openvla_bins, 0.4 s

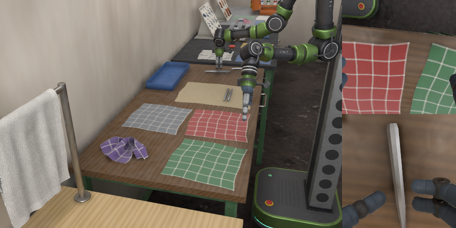R 313 -302 2179, 3 89 45, -13 45 -89, 28, tips 0 -23 130, 12 22 131, -12 22 131. L 308 -19 1366, 3 89 45, -28 44 -86, 126, tips 0 75 145, 12 -74 147, -12 -74 147. Base. Camera 1585, -3 -89 -45

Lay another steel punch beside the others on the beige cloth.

128 143 135 128 128 128 57 128 128 128 128 128 128 128 128 128 128 128 128 128 128 128 255 128 128 128 128 128 128 128 128 128 128 128 128
